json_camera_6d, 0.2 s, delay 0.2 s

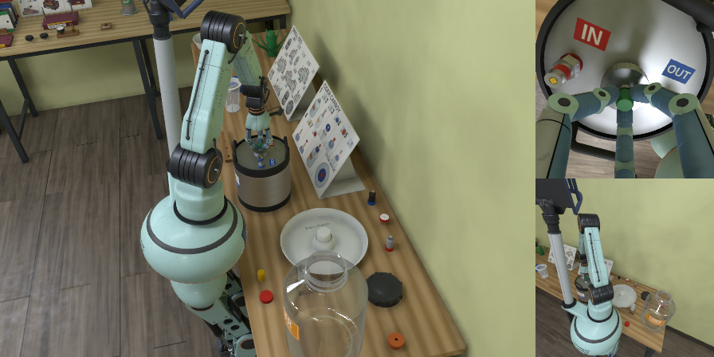R -28 -126 1927, 6 73 68, -9 68 -73, 14, tips 0 -15 146, 13 7 147, -13 8 147. Base. Camera 1460, -6 -74 -67
{"arm": {"position": [-0.028, -0.126, 1.927], "rotation": [0.994, 0.014, -0.106, -0.087, 0.683, -0.726], "gripper": 0.014, "thumb": [0.000, -0.015, 0.146], "index": [0.013, 0.007, 0.147], "middle": [-0.013, 0.008, 0.147]}, "base": [0.000, 0.000, 0.000]}

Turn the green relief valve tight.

{"arm": {"position": [-0.028, -0.126, 1.927], "rotation": [0.994, 0.011, -0.104, -0.084, 0.682, -0.726], "gripper": 0.023, "thumb": [0.000, -0.019, 0.146], "index": [0.016, 0.009, 0.147], "middle": [-0.017, 0.010, 0.147]}, "base": [0.000, 0.000, 0.000]}
